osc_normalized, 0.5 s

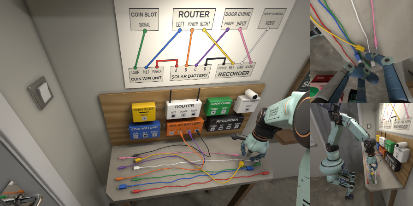R 421 -300 832, 4 -4 -100, 53 -85 5, 28, tips 0 28 102, 16 9 147, -17 10 147. Base. Head -8 34. Camera 69 198 1428, 82 -11 -56, -13 -99 0

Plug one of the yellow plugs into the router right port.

[-0.244, 0.420, -0.157, -0.008, 0.005, 0.070, 0.60, 0.000, 0.000, 0.000, 0.000, 0.000, 0.000, 0.000, 0.000, 0.000, 0.000, 0.000, 0.000, 0.000, 0.000]
